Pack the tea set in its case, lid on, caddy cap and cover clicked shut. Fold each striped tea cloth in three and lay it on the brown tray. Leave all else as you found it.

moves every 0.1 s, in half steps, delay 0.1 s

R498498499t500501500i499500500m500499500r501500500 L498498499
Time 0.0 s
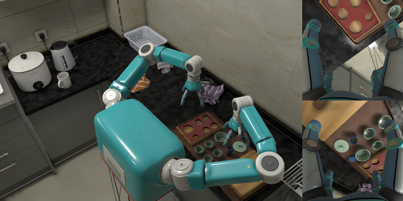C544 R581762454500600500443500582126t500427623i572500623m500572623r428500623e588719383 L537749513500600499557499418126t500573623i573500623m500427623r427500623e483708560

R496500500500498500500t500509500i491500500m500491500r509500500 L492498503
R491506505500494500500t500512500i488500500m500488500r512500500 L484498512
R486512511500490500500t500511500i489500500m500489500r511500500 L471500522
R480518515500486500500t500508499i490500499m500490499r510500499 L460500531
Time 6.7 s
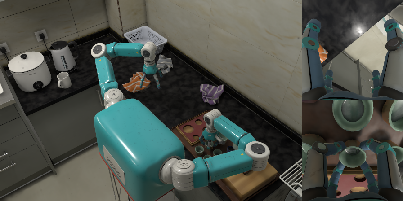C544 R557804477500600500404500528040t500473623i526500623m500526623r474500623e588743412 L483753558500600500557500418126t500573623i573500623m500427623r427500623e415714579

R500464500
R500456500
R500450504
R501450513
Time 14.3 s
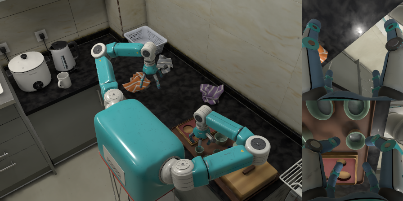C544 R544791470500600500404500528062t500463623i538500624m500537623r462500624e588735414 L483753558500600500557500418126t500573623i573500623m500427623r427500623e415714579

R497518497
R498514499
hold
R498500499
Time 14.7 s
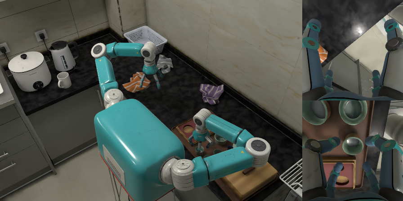C544 R543795469500600500404500528062t500463623i538500624m500537623r462500624e588737413 L483753558500600500557500418126t500573623i573500623m500427623r427500623e415714579

hold
hold
R500504500
R500510500
R498518499
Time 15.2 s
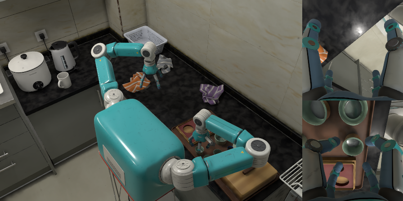C544 R543795469500600500404500528062t500463623i538500624m500537623r462500624e588738413 L483753558500600500557500418126t500573623i573500623m500427623r427500623e415714579

R498524499
R498526499
R498524499
R498520499
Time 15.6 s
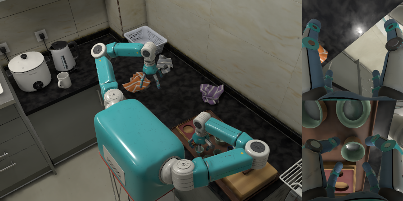C544 R543801469500600500404500528062t500463623i538500624m500537623r462500624e588741414 L483753558500600500557500418126t500573623i573500623m500427623r427500623e415714579

R498514499
R498506499
hold
hold
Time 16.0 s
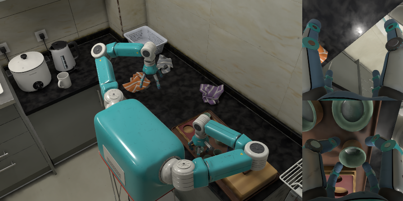C544 R543804469500600500404500528062t500463623i538500624m500537623r462500624e588744414 L483753558500600500557500418126t500573623i573500623m500427623r427500623e415714579

Rt500504500i495500500m500496500r505500500
Rt500505500i494500500m500495500r506500500
Rt500505500m500495500
Rt500505500i494500500m500495500r506500500
Rt500505500i494500500m500495500r506500500
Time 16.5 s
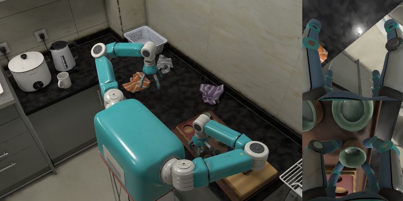C544 R543804469500600500404500528052t500467623i532500624m500533623r468500624e588744414 L483753558500600500557500418126t500573623i573500623m500427623r427500623e415714579

Rt500505500i494500500m500495500r506500500
Rt500505500i494500500m500495500r506500500
Rt500505500i497500500m500495500r504500500
Rt500501500i497500499m500498500r503500499
Rt500505498i491500496m500492497r510500496
Rt500509496i484500493m500486494r516500493
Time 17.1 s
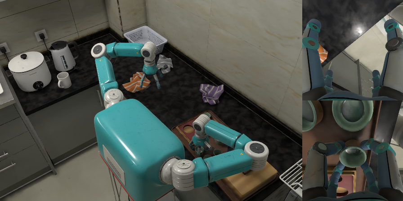C544 R543804469500600500404500528042t500473624i528500624m500528624r472500624e588744414 L483753558500600500557500418126t500573623i573500623m500427623r427500623e415714579

Rt500512495i481500492m500482493r519500492
hold
Rm500484494
hold
Ri482500493
hold
R500496500
R500488500
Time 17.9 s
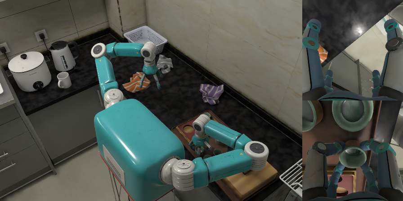C544 R543804469500600500404500528040t500474623i526500623m500527623r474500623e588744414 L483753558500600500557500418126t500573623i573500623m500427623r427500623e415714579

R500476500
R498464499
R498456499
R500450504
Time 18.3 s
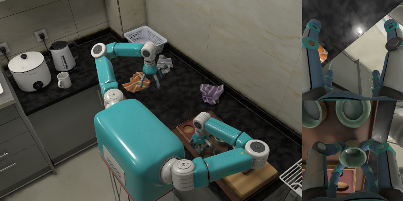C544 R543799469500600500404500528040t500474623i526500623m500527623r474500623e588741414 L483753558500600500557500418126t500573623i573500623m500427623r427500623e415714579

R500448515e499464508
R503462534
R505480553
R507492564
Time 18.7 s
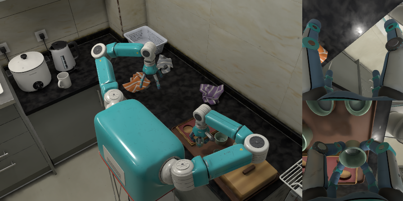C544 R544790474500600500404500528040t500474623i526500623m500527623r474500623e588735416 L483753558500600500557500418126t500573623i573500623m500427623r427500623e415714579

R507496569
R508496571
R508498571
R506498570
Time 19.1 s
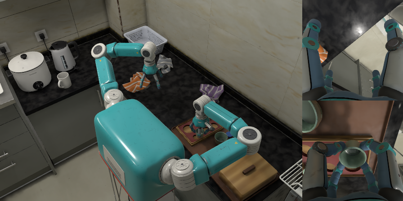C544 R546790490500600500404500528040t500474623i526500623m500527623r474500623e583735427 L483753558500600500557500418126t500573623i573500623m500427623r427500623e415714579

R506498570
R508498571
R509498569
R507496569
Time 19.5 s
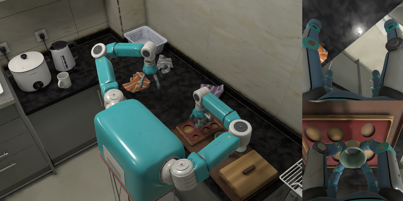C544 R548790506499600500404500528040t500474623i526500623m500527623r474500623e577736438 L483753558500600500557500418126t500573623i573500623m500427623r427500623e415714579

R507496564
R505502554
R503508543
R501516527
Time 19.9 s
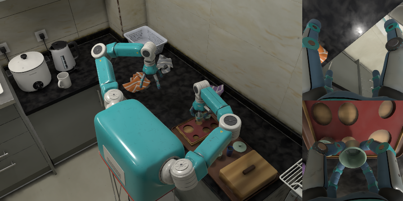C544 R549791519499600500404499528040t500474623i526500623m500527623r474500623e569737448 L483753558500600500557500418126t500573623i573500623m500427623r427500623e415714579

R501524513
R500528504
R500524500
R499518497e500504500
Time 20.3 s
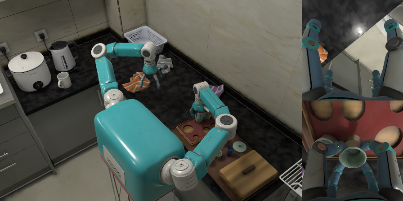C544 R550796522500600500404500528040t500474623i526500623m500527623r474500623e565740452 L483753558500600500557500418126t500573623i573500623m500427623r427500623e415714579

R498512499
R498504499
hold
hold
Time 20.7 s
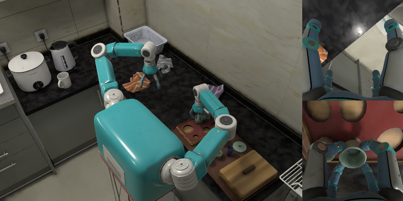C544 R550799522500600500404500528040t500474623i526500623m500527623r474500623e565741452 L483753558500600500557500418126t500573623i573500623m500427623r427500623e415714579

hold
R498498499
R498500499
R498504499
R498506499
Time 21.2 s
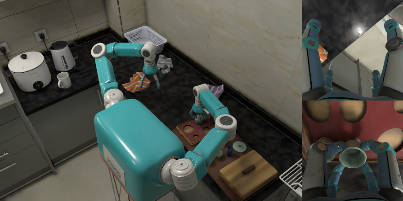C544 R550800522500600500404500528040t500474623i526500623m500527623r474500623e565741451 L483753558500600500557500418126t500573623i573500623m500427623r427500623e415714579

R498506499
R498508499
R498508499
R498506499
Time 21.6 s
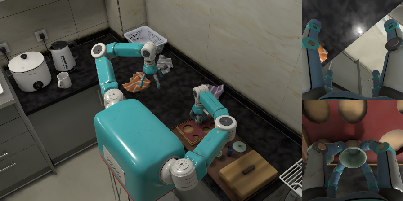C544 R550802522500600500404500528040t500474623i526500623m500527623r474500623e565742452 L483753558500600500557500418126t500573623i573500623m500427623r427500623e415714579

R501504498i483499494r518499493
R501502498
R498500499
R498498499
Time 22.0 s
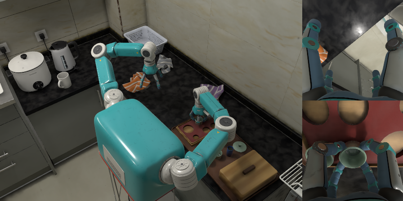C544 R550803522500600500404500528040t500474623i526500623m500527623r474500623e565743452 L483753558500600500557500418126t500573623i573500623m500427623r427500623e415714579

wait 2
Rt500506498i491500497m500492497r509500497
Rt500501500i499500500m500499500r501500500
Rt500498500i501500500m500501500r499500500
Rt500497500i503500500m500502500r497500500
Rt500496500i504500500m500503500r497500500
Rt500493500i508500500m500508500r492500500
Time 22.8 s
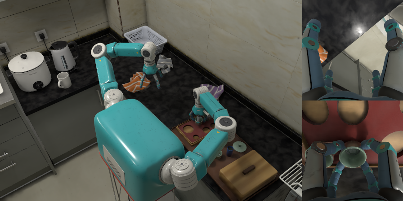C544 R550803522500600500404500528045t500471623i529500623m500529623r471500624e565743452 L483753558500600500557500418126t500573623i573500623m500427623r427500623e415714579

Rm500506500
hold
Ri502500500m500502500
hold
hold
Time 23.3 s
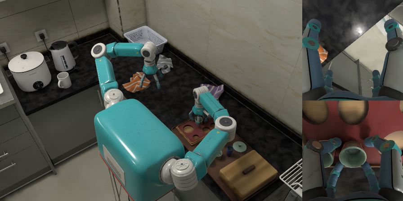C544 R550803522500600500404500528058t500465623i536500624m500535623r464500624e565743452 L483753558500600500557500418126t500573623i573500623m500427623r427500623e415714579

hold
R498486499
R498474499
R498462499
R499454497t500498500i502500500m500502500r498500500
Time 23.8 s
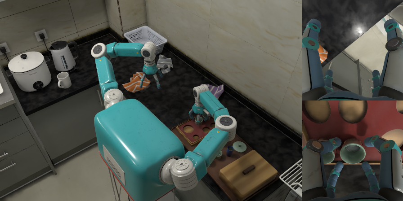C544 R550800522500600500404500528058t500465623i536500624m500535623r464500624e565742452 L483753558500600500557500418126t500573623i573500623m500427623r427500623e415714579

R503450488
R507452475t500498500m500502500
R511468455
R517486437
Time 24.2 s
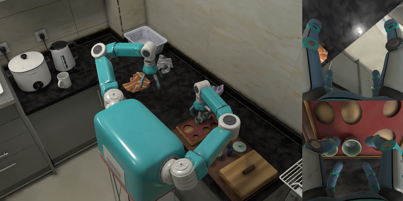C544 R551790518500600500404500528061t500463623i537500624m500537623r462500624e568737449 L483753558500600500557500418126t500573623i573500623m500427623r427500623e415714579

R518496429e548490440
R519498427e545490437
R519498427e543500438
R519498427e538502438 Le501500498
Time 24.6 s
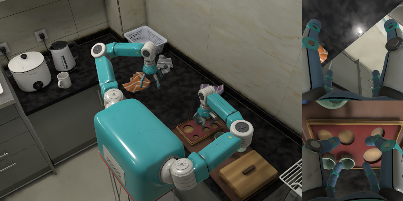C544 R555790502500600500404500528062t500462623i538500624m500537623r462500624e578735436 L483753558500600500557500418126t500573623i573500623m500427623r427500623e415714579

R521496428
R519494427
R517500427
R520498430
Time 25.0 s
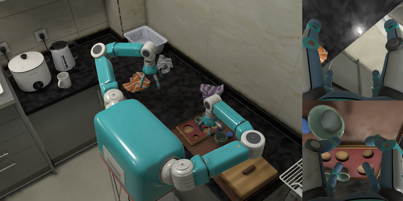C544 R559790486500600500404500528062t500462623i538500624m500537623r462500624e586735422 L483753557500600500557500418126t500573623i573500623m500427623r427500623e415714579

R520498430
R518496429
R517496436
R516498444
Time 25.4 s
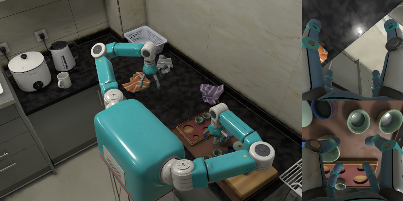C544 R563790471500600500404500528062t500462623i538500624m500537623r462500624e590735406 L483753558500600500557500418126t500573623i573500623m500427623r427500623e415714579

R511502455
R507506464
R505512478
R502518490e500502489
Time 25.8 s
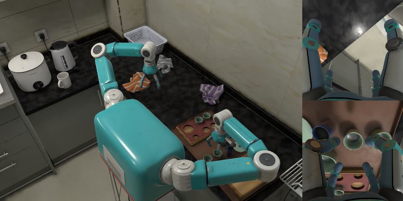C544 R566791462500600500404500528062t500462623i538500624m500537623r462500624e591735395 L483753558500600500557500418126t500573623i573500623m500427623r427500623e415714579

R499518497
R498514499
hold
hold
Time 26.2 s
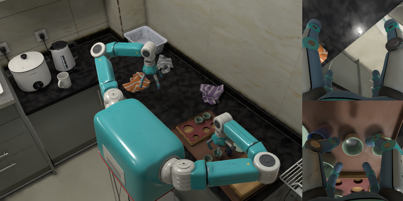C544 R566795461500600500404500528062t500462623i538500624m500537623r462500624e591736394 L483753558500600500557500418126t500573623i573500623m500427623r427500623e415713579

hold
R498502499500506500500i499500499m500499500r501500499
R498508499500512500500t500504499i493500498m500494499r507500498
R498514499500516500500t500502500i498500500m500498500r502500500
